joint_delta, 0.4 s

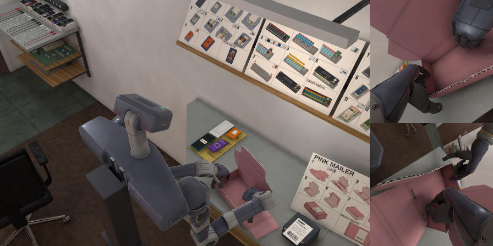R joints -7 17 19 79 34 -86 -119, 499 -152 19, 44 0 -90, -13 99 -7, 0, tips 28 54 117, 18 59 125, 4 50 120, -12 55 122, -27 56 109. L joints -20 9 -18 95 -24 -76 34, 448 32 50, 2 12 -99, -100 5 -2, 53, tips 15 -2 124, 16 -96 125, 6 -44 74, -10 -40 66, -21 -40 59. Torso joints 696. Base. Camera -369 -809 1545, 44 59 -68, 78 -63 -5

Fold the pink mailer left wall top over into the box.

R499497499479497513490500t494522485i502476489m500499500r500500500l501500500 L510501507502524520480499t500500500i496500500m500500500r500500499l500500500 T499 B500500500
